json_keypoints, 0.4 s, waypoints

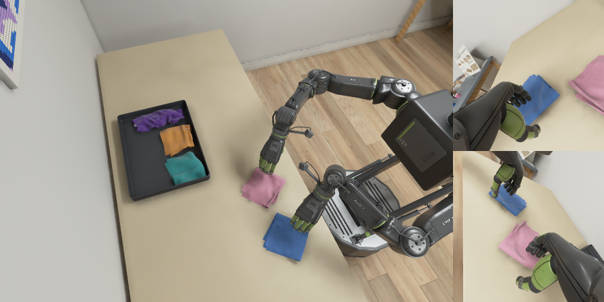R 592 -172 839, -2 0 -100, 72 70 -2, 57, tips 15 11 124, 21 82 125, 4 83 125, -12 83 122, -26 81 111. L 591 62 840, 1 1 -100, -87 -50 -1, 54, tips 15 -12 124, 21 -81 125, 4 -82 125, -13 -82 122, -27 -84 109. Base. Camera 959 274 1835, -18 -49 -85, -94 34 0
{"right": {"points": [594.4, -171.8, 959.0, 564.1, -199.0, 839.8, 619.1, -145.7, 838.2], "thumb": [15.1, 10.8, 124.5], "index": [21.1, 82.0, 125.2], "middle": [4.1, 82.8, 125.4], "ring": [-12.3, 83.4, 121.7], "little": [-26.1, 81.5, 111.1]}, "left": {"points": [589.1, 60.8, 959.9, 558.3, 43.4, 839.4, 622.7, 80.4, 840.5], "thumb": [14.5, -12.3, 124.3], "index": [21.4, -81.4, 125.3], "middle": [3.8, -81.7, 125.3], "ring": [-12.8, -82.1, 121.6], "little": [-27.3, -84.5, 109.4]}, "base": [0.0, 0.0, 0.000]}

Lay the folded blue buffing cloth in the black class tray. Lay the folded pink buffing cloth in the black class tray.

{"right": {"points": [602.9, -163.0, 937.4, 569.3, -193.6, 819.9, 624.4, -140.3, 815.3], "thumb": [15.1, 11.0, 124.5], "index": [21.1, 81.9, 125.2], "middle": [3.7, 83.3, 125.3], "ring": [-12.4, 83.2, 121.6], "little": [-27.2, 84.6, 109.1]}, "left": {"points": [601.2, 55.4, 935.8, 568.3, 25.8, 818.1, 625.0, 75.0, 813.9], "thumb": [14.6, -11.6, 124.3], "index": [21.3, -81.9, 125.3], "middle": [3.8, -82.3, 125.3], "ring": [-12.8, -82.3, 121.6], "little": [-27.3, -83.8, 109.4]}}
